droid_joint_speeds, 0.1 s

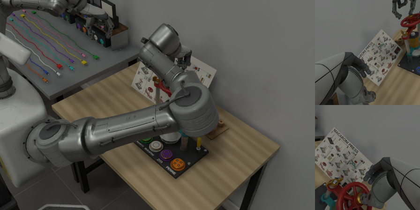R joints 105 71 -87 124 75 -65 71, 626 -161 1122, 2 0 -100, 98 20 2, 34, tips 15 26 133, 26 75 135, 6 76 135, -11 43 70. L joints 78 81 -48 134 85 -76 53, 544 218 1143, 0 0 -100, -92 39 0, 46, tips 13 -19 134, 26 -82 135, 7 -82 135, -11 -43 71. Torso joints 663. Base. Camera -134 -847 1869, 52 53 -67, 73 -68 2

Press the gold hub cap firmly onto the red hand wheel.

[-0.07, -0.03, -0.03, -0.02, -0.08, 0.04, 0.01, 0.67, 0.000, 0.000, 0.000, 0.000, 0.000, 0.000, 0.000, 0.000, 0.000, 0.000, 0.000, 0.010, 0.00, -0.03, -0.02, -0.04, -0.01, 0.00, -0.02, 0.55, 0.000, 0.000, 0.000, 0.000, 0.000, 0.000, 0.000, 0.000, 0.000, 0.000, 0.000, 0.000, -0.002, 0.000, 0.000, 0.00]
